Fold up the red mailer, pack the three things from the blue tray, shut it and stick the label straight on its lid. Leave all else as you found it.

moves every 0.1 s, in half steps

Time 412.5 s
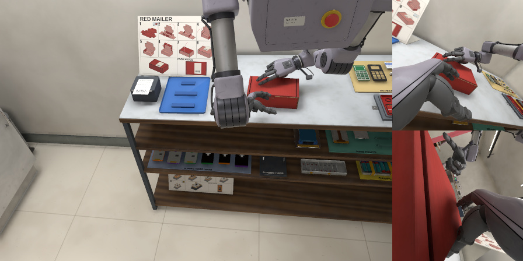C545 R566731555434569528431458441096t510489623i525601626m505604625r489540566l473538559e611665490 L560721502591541508509500400084t515503624i525404625m505403625r489460566l473463560e514647416

Rt507502501i500496501 L496476476
Rt509503501 L496476482
R497514487499502502500t510504502i499493502 L497486489
Rt510505503
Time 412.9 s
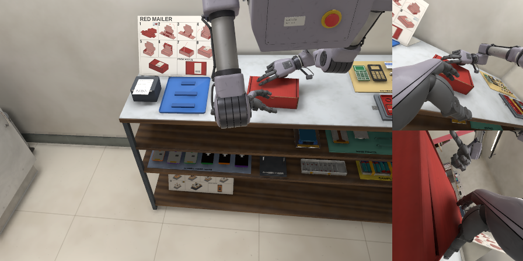C545 R566731556434570528431460440096t511489623i526603625m505604625r489540566l473538559e611665491 L560717500591541508509500400084t515503624i525404625m505404625r489460566l473463560e514644412

Rt510505503i499492502 L497500495
Rt510504502i499492502
Rt510503501
Rt510502501
Ri499492502
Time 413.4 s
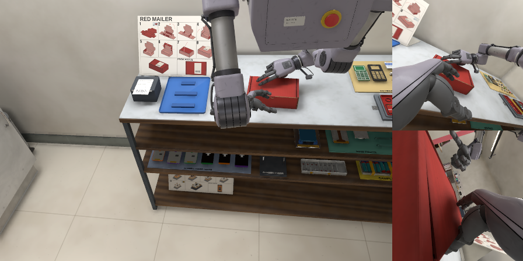C545 R566731555434570528432460439096t514492624i526602626m505604625r489540566l473538559e611665491 L559717500591541508509500400084t515503624i525404625m505404625r489460566l473463560e513644412

Rt510501501
R498516485t510501501
hold
hold
R515478491495506505500 L488496497507506512500
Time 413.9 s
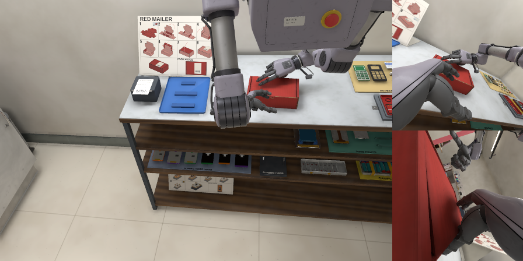C545 R566731556434570528432460439096t515491624i526602626m505604625r489540566l473538559e611665491 L559717500591541508509500400084t515503624i525404625m505404625r489460566l473463560e513644412

R533444499492506506500 L478494498516512525500
R557424503496506507500t503501500i500499500 L473492501521514530500
R573428499496504507500t494503500i500504499m500498500 L471492509521514528500t500497500i500503500m500502500
R572444486491510502500t492505500i500502498m500494500 L465490514522514525500t500493500i499506500m500506500
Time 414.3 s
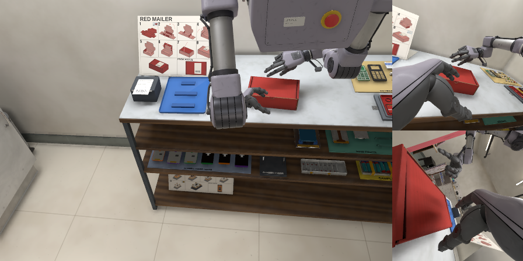C545 R576718555433569526431455443092t522493625i525596627m505603625r489540566l473538559e618667484 L554716500582557506498514401083t515502624i525405625m505404625r489460566l473463560e510642411

R564460478485516494500t493505500i500497499m500491500 L453490521526514519500t500491500i499509500m500509500
R548474474482522489500t497505500i499494499m500495500 L434488536531512506500t500490500i499510500m500510500
R547482471479526486500t499504500i500498499m500495500 L418486553534512497500t500489500i499510500m500511500
R543488470479528486500t499504500i500498500m500495500 L409486561535512493500t500489500i499510500m500511500
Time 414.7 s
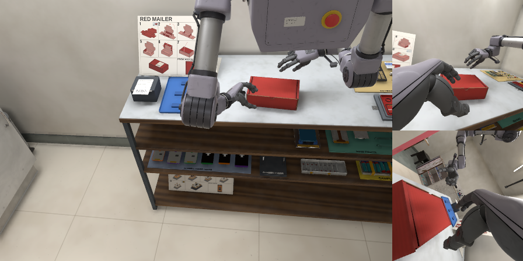C545 R588712550443577527420455459079t516500625i525592626m505595625r489540566l473538559e627668472 L541714507579560511487534407059t515490624i524417625m505416625r489460566l473463560e487645417

R546492469479530484500t500504500i500499500m500497500 L406486564536512491500t500489500i499511500m500511500
R546492469479530484500t500517501i499491501m500492500r500500498l500500498 L408484567536512491500t500491500i500505500m500506500
R542492468479528484500t500501500i500499500m500499500r500500499l500499500 L411484563536510491500t500498500i500505500m500504500
R544492468479528484500r500500501l500500501 L411484563536512489500t500498500m500504500
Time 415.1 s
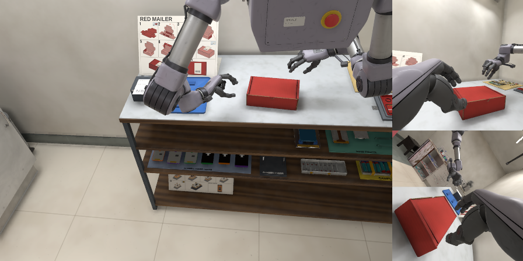C545 R598711543458587524409461485062t515510625i524587626m505588625r489540565l473537558e633668459 L521710521583552519482557420038t515479624i523426625m505426625r489460566l473463560e463646437

R544494468479528484500r500500501l500500501 L411486563536512489500t500498500m500502500
R546494469479528484500 L410484565536512489500t501484497i499508499m500507498r500500498l500499498
R546494469479526484500 L413486564536512491500t500499500i500501500m500501500r500501500l500499500
R544494468479526484500 L413488564536512491500t500493498i500504499m500504499r500500499l500500499
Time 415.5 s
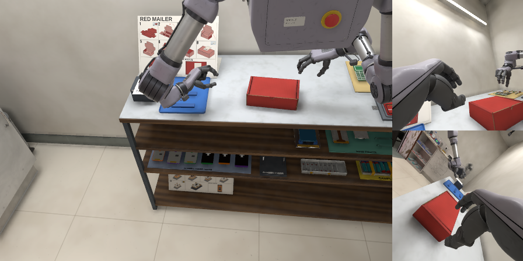C545 R609709536473595517405471509072t515503625i524590626m505591625r489540566l473537560e640665449 L502706534588541523480577440024t516471623i522433625m505432624r489460565l473462559e458649457

R543494470479528484500 L421488558533510492500t499507501i500496500m500497501r500500501l500500501
R545492473477528484500 L449492536520508493500m500498501
R545492477479526486500t500501500i500499500m500498500 L484500512507504498500i500497501l500500501
R547488488485514500500t500504500i500496500m500495500 Lt500502501
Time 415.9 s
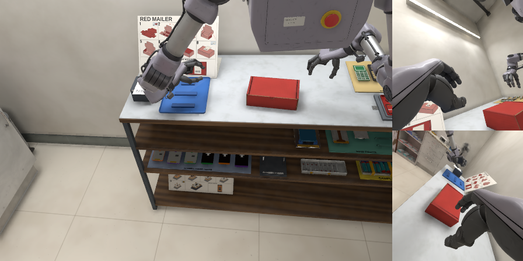C545 R618708530486599506406485531072t515503625i524590626m505590625r489540566l473537560e646661442 L490704543591533525481587455033t515477624i523429625m505429625r489460566l473462560e458652473

R550484499492504516500t500507500i499492500m500491500
R554478514496496530500t500510500i499490500m500490500
R551478520499492535500t500510500i499490500m500489500 L502500499
R533484515500494523500t500510500i499490500m500489500
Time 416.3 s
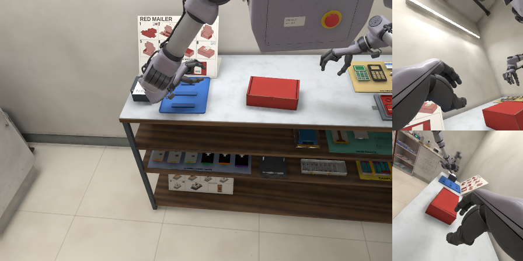C545 R628704531470595502410471531051t515513625i523579626m505579625r489540566l473537560e671650447 L491704543591534525480587454033t515477625i523429626m505429625r489460566l473462560e459652473

R511494507t500510500i499489500m500489500
Rt500510500i499489500m500490500
Rt500510500i499494500m500495500
Rt500504500i500496500m500496500
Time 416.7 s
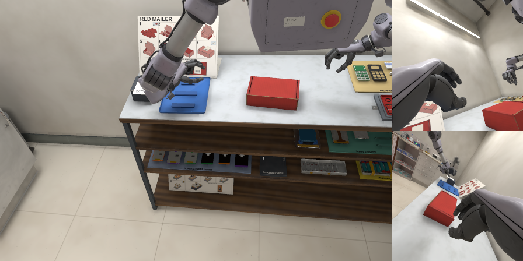C545 R629703532466594502410467530027t515525625i522567626m505567625r489540566l473537560e674649449 L491704542591534525480587454033t515477625i523429626m505429625r489460566l473462560e458652472

Rm500499500
Rt500505498i500495499m500496499r500500499l500500499 L499500502
Rt500502500i500499500m500499500r500500501l500501500
Rt500501500r500500501l500500501 L501500502
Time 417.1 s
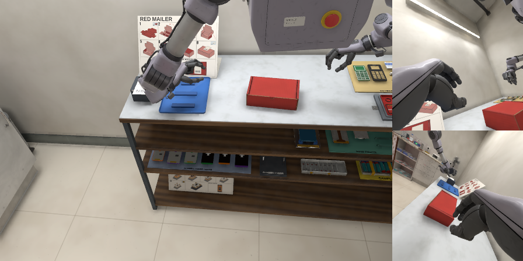C545 R629703532466594502410467530020t515529624i522564626m505564625r489540567l473538560e673649448 L491704543591534525480587454033t515477625i523429626m505429625r489460566l473462560e459652473

Rl500500501
Ri500501500m500501500
Rr500500499
B501503502
B502512508
B505526516
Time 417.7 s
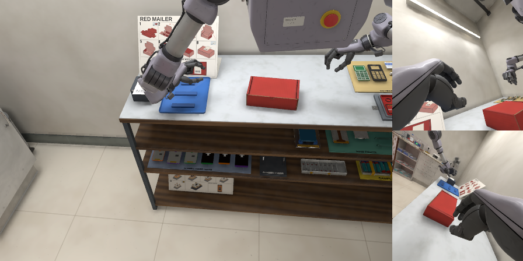C545 R628703533467594501410468530021t515529624i522565626m505565625r489540566l473538560e672649450 L489704543591533525481587454033t515477625i523429626m505429625r489460566l473462560e457652472

B508539523
B510550530
B510557535
B511562538
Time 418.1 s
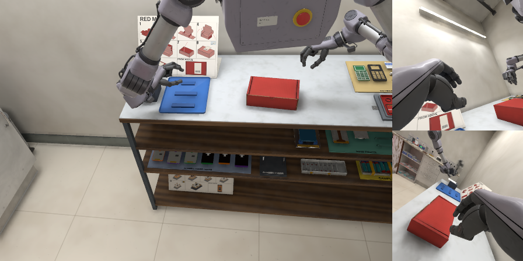C545 R602703543466594499408467522021t515529624i522565626m505565625r489540566l473538560e653649463 L463704541588534533485587453033t515477625i523429626m505429625r489460566l473462560e437652468

B512564539
B512562537
B510556534
B509548530
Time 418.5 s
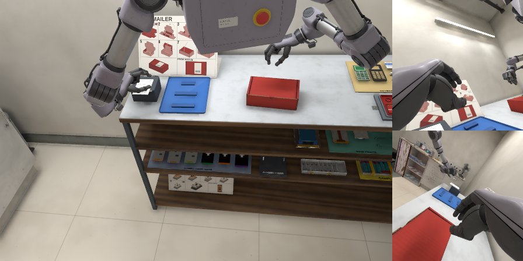C545 R566703552467594495406468512021t515529624i522565626m505565625r489540566l473538560e626649478 L429704535584534542490587451033t515477625i523429626m505429625r489460566l473462560e411652459

B507538524
B505525516
B502512508
hold
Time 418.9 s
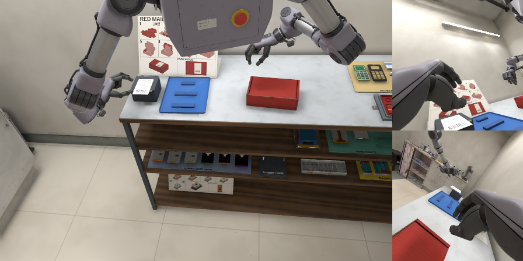C545 R549703554467594493406467507021t515529624i522565626m505565625r489540566l473538560e613649484 L412704530582534547492587451033t515477625i523429626m505429625r489460566l473462560e399652454

hold
hold
R498500499
hold
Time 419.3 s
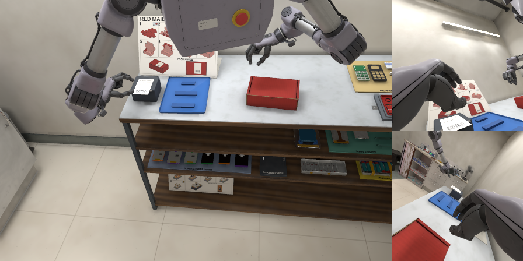C545 R550703554467594493406467507021t515529624i522565626m505565625r489540566l473538560e614649484 L414704530582534546492587451033t515477625i523429626m505429625r489460566l473462560e400652454

hold
hold
hold
R500508500e500508500 L500508500e500508500
R500524500e500524500 L500524500e500524500
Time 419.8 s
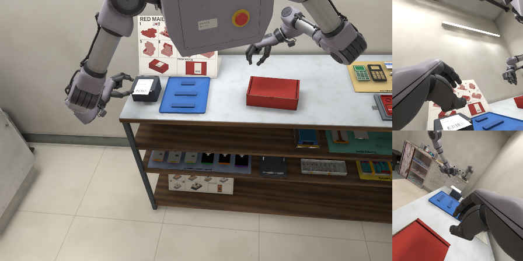C545 R550703554467594493406468507021t515529624i522565626m505565625r489540566l473538560e614649484 L413705530582534546492587451033t515477625i523429626m505429625r489460566l473462560e400652454

R500538500e500538500 L500538500e500538500
R500540500e502540501 L500540500e499542498
R500530500e502532501 L500530500e499532498
R500516500e502518501 L500516500e501518498
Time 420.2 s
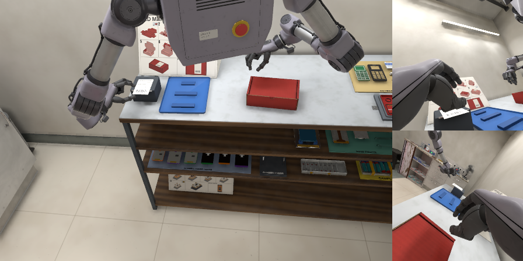C545 R550711554467594493406467507021t515529624i522565626m505565625r489540566l473538560e614657484 L414712530582534546492587451033t515477625i523429626m505429625r489460566l473462560e400660454

hold
hold
hold
hold
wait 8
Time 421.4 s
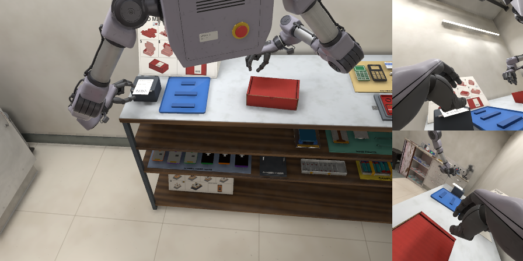C545 R550712554467594493406467507021t515529624i522565626m505565625r489540566l473538560e614657484 L414713530582534546492587451033t515477625i523429626m505429625r489460566l473462560e400661454

L506526516496500501500
L510550532489500501500
L516552541489502501500
L512542540491502502500
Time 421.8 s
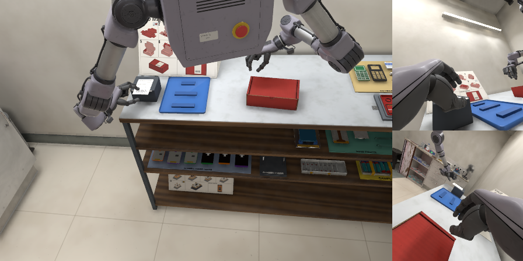C545 R550712554467594493406468507021t515529624i522565626m505565625r489540566l473538560e614657484 L416722536582537544492584446033t515477625i523429626m505429625r489460566l473462560e403664464

L507526537
L507514537
L505508535
L505508535
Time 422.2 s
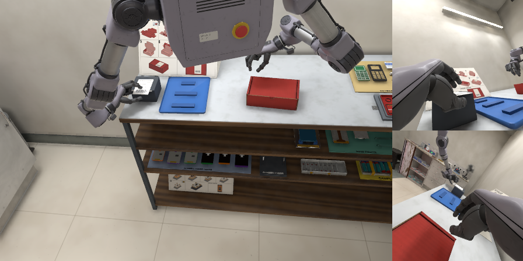C545 R550712554467594493406468507021t515529624i522565626m505565625r489540566l473538560e614657484 L417725544582537543491583445033t515477625i523429626m505429625r489460566l473462560e405665476

L502506523
hold
hold
Lt500497500i500503500m500502500
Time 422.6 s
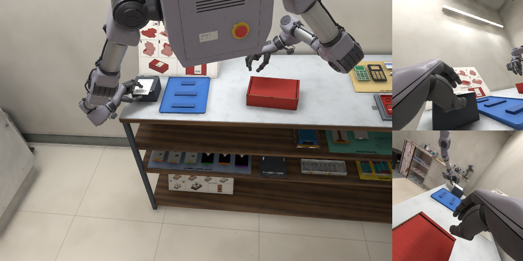C545 R550712554467594493406467507021t515529624i522565626m505565625r489540566l473538560e614657484 L417725546582538543491583445033t515477625i523429626m505429625r489460566l473462560e405664482

Lt500494500i499506500m500505500
Lt500494500m500505500
L500500500t500494500i499506500m500505500
Lt500495500i499506500m500505500
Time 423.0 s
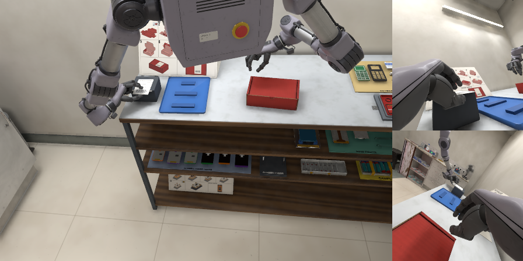C545 R550712554467594493406467507021t515529624i522565626m505565625r489540566l473538560e614657484 L417725546582538543491583445019t515470625i522436626m505435625r489460566l473462560e405664482

Lt500495500i499506500m500505500
Lt500495500i499506500m500505500
Lt500495500i499506500m500505500
Lt500495500i499507500m500505500
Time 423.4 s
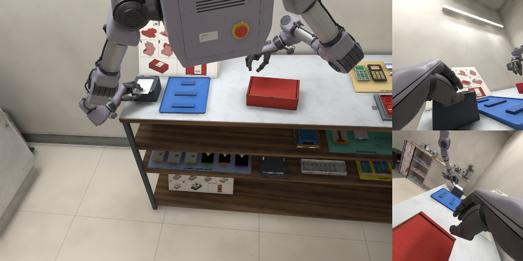C545 R550712554467594493406467507021t515529624i522565626m505565625r489540566l473538560e614657484 L417725546582538543491583445006t515464625i521444626m505442625r489460566l473462560e405664482

Lt500495500i499507500m500505500
Lt500495500m500505500
Lm500501499
Lt501491496i500506497m500504497r500500499l500500499
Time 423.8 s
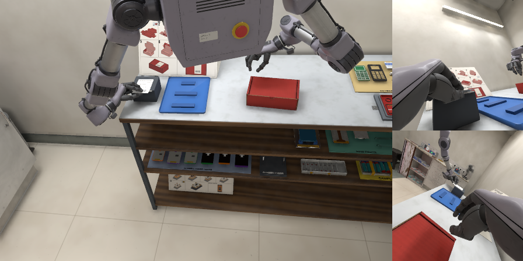C545 R550712554467594493406467507021t515529624i522565626m505565625r489540566l473538560e614657484 L417725546582538543491583445001t515461625i521448626m505443626r489460566l473462560e405664482

Lt502483493i499509496m500508495r500500497l500500497
Lt503479491i499512495m500511495
Lr500500497l500500498
Lt502481492i499512495r500500497l500500498
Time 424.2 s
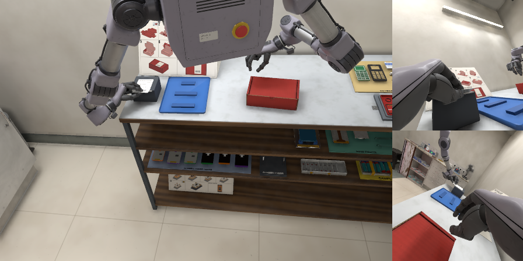C545 R550712554467594493406467507021t515529624i522565626m505565625r489540566l473538560e614657484 L417725546582537543491583445000t515459624i521449625m505445625r489460562l473462557e405664482

Ll500500498
Lr500500497l500500498
L498500499l500500498
L498492501r500499497l500499498
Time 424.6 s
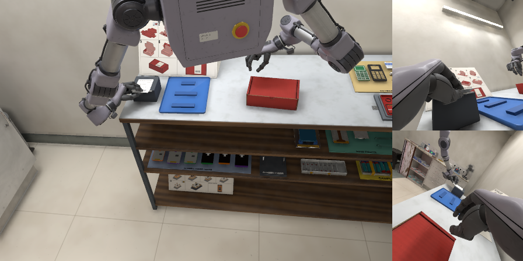C545 R550712554467594493406467507021t515529624i522565626m505565625r489540566l473538560e614657484 L417725546582537543491583445000t515459624i521450625m505445625r489460559l473462554e405664481

L499478502500500500500
L499466502504500499500m500508496r500499498l500499498
L499460502506500500500
L499456502509500498500
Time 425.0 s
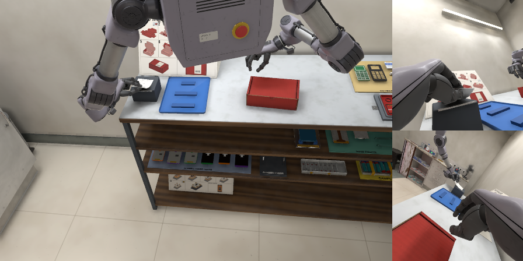C545 R550712554467594493406467507021t515529624i522565626m505565625r489540566l473538560e614657484 L417718547582536544491585447000t514459624i521449625m505447624r488459557l472461552e405665471

L500450500509500498500t502488495i499509496m500503498r500499499l500499499
L500444494511500499500
L499444489511500499500t503487495i499510496r500498499
L500462494m500504498
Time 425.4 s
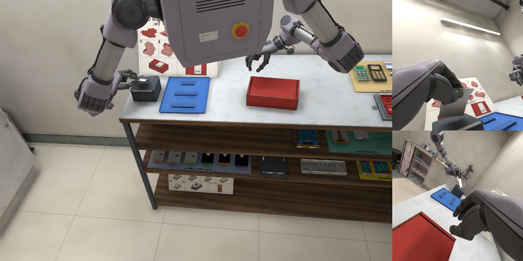C545 R550712554467594493406467507021t515529624i522565626m505565625r489540566l473538560e614657484 L417707545582533546491588453000t515459624i521449625m505446624r488457556l472460551e401663461

Lt503485494i499511495m500505498
Lt502488496i499510496m500503499
L500500500501500498500
L500500500
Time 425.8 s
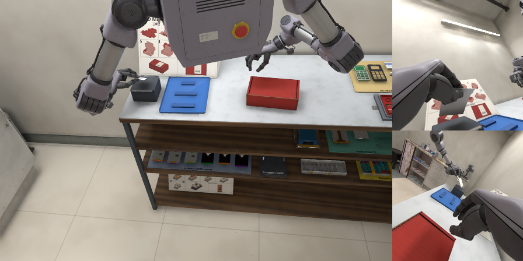C545 R550712554467594493406467507021t515529624i522565626m505565625r489540566l473538560e614657484 L417706545583532546492588454000t515459624i521449625m505446625r488457556l472460551e401662460

hold
hold
hold
hold
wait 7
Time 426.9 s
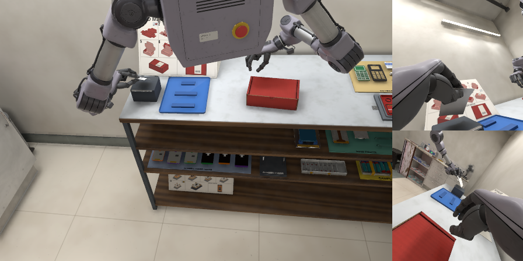C545 R550712554467594493406467507021t515529624i522565626m505565625r489540566l473538560e614657484 L417706546583532546492588454000t515459624i521449625m505446625r488457556l472460551e401662460

B499494494
B497482482
B493468466
B490456452
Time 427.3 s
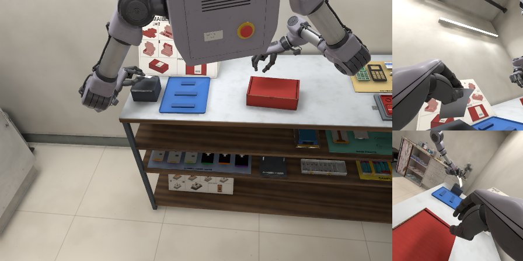C545 R561712552467594495406467512021t515529624i522565626m505565625r489540566l473538560e621657479 L427706550585532542490588454000t515459624i521449625m505446625r488457556l472460551e407662466

B488447443
B487441438
B486439435
B486443438
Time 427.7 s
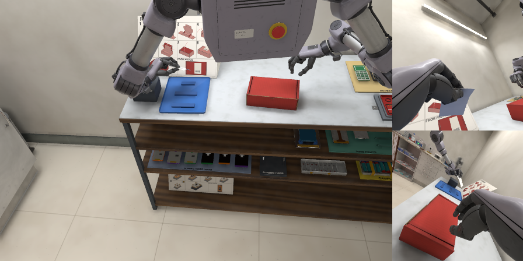C545 R600711540466594501410468528021t515529624i522565626m505565625r489540566l473538560e646657457 L468706561591531527482588457000t515459624i521449625m505446625r488457556l472460551e433662481

B488448444
B491459456
B494471469
Li499511496m500503499 B497486484
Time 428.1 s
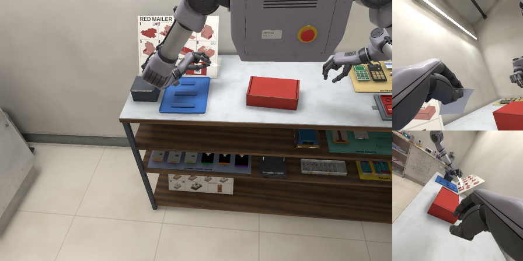C545 R628711525467594505414468540021t515529624i522565626m505565625r489540566l473538560e662657437 L500706564594531514477588459000t515459624i521449625m505446625r488457556l472460551e454662490

hold
hold
hold
hold
